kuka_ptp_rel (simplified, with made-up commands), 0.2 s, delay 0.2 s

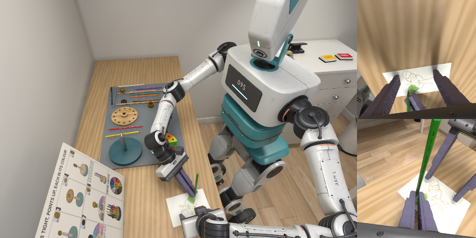R joints 64 0 -71 63 -81 73 113, 416 181 864, -35 61 -71, 87 50 0, 7. L joints 64 63 -71 93 107 -76 107, 449 256 857, -6 -50 -86, 99 -12 0, 76. Torso joints 343. Base. Camera 622 487 1640, -29 -64 -71, -92 39 2

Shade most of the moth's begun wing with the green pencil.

R: PTP_REL {A1 0.47, A2 -1.60, A3 0.10, A4 -2.70, A5 0.21, A6 0.19, A7 -1.06}
R: GRIP(0.0)
